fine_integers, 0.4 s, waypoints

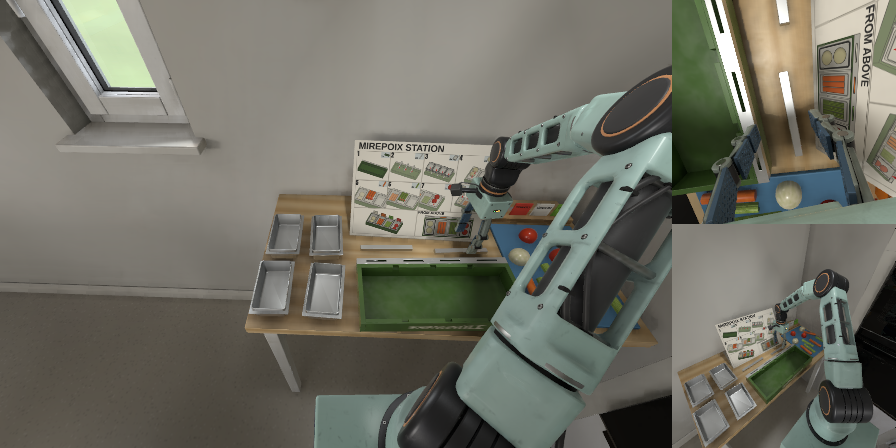R 518 -248 950, -1 1 -100, 100 8 0, 71. Base. Camera -1 134 1577, 67 -1 -74, -1 -100 0
51794,-24793,95008,-21217,-23068,-2,7136,0,0,0

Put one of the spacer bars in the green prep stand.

52586,-25600,93608,-21760,-22646,-97,5004,-41,27,-3
